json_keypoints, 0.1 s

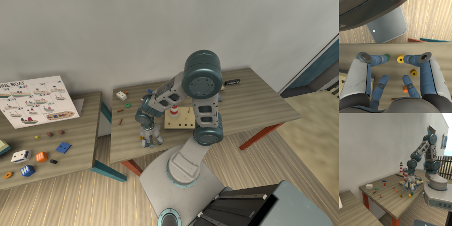R 300 32 76, 0 -1 -100, 92 38 -1, 63, tips 0 -41 157, 41 0 158, 0 41 157, -41 0 158. Base. Head -35 54. Camera 0 121 753, 48 -34 -81, -58 -82 0
{"arm": {"points": [300.8, 33.4, 196.4, 262.0, 16.0, 76.8, 338.7, 47.9, 76.1], "thumb": [0.0, -40.9, 157.1], "index": [40.7, 0.0, 157.6], "middle": [0.0, 41.1, 157.2], "ring": [-40.6, 0.0, 157.7]}, "base": [0.0, 0.0, 0.000], "head": [-0.616, 0.948]}

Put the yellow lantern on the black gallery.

{"arm": {"points": [300.4, 50.2, 176.8, 262.7, 32.6, 56.8, 338.3, 66.7, 56.8], "thumb": [0.0, -40.3, 157.1], "index": [40.8, 0.0, 157.6], "middle": [0.0, 40.8, 157.1], "ring": [-40.7, 0.0, 157.6]}}
